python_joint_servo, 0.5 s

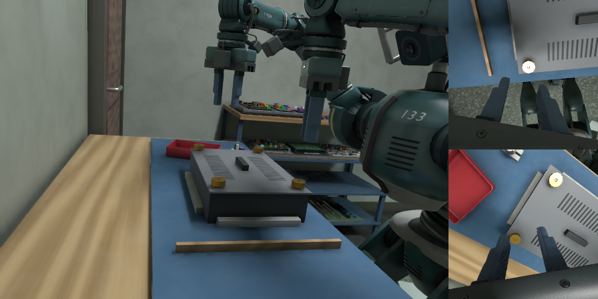R joints 141 20 -126 79 -42 90 -3, 473 -129 191, -1 -1 -100, -71 70 0, 37. L joints 134 35 -103 103 -53 96 -134, 382 132 177, 0 1 -100, -32 -95 -1, 37. Torso joints 249. Base. Camera 648 643 272, -22 -94 -24, -97 20 10
right.servo_j([2.464, 0.356, -2.199, 1.384, -0.730, 1.568, -0.045])
right.gripper.move(0.037)
left.servo_j([2.343, 0.617, -1.805, 1.795, -0.919, 1.676, -2.335])
left.gripper.move(0.037)
torso.move(0.249)
base.move(0.000, 0.000, 0.000)

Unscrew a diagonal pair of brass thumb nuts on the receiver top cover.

right.servo_j([2.386, 0.280, -2.207, 1.229, -0.736, 1.584, 0.970])
left.servo_j([2.287, 0.616, -1.776, 1.825, -0.955, 1.655, -2.525])
